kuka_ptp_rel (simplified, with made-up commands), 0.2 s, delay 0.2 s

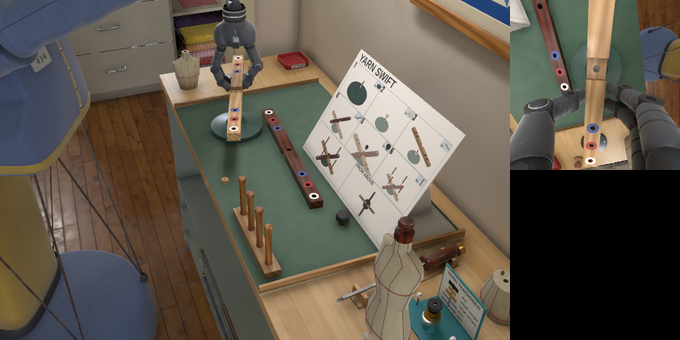R joints 117 3 -106 110 -70 21 12, 584 175 145, 0 -3 -100, -100 -8 1, 26, tips 0 -25 176, 15 24 178, -15 24 177. Torso joints 585. Camera 760 -1192 862, -8 80 -60, 100 8 -2

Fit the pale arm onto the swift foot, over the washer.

PTP_REL {A1 -0.42, A2 -0.20, A3 -0.22, A4 -0.02, A5 0.14, A6 -0.50, A7 0.13}
GRIP(11.3)
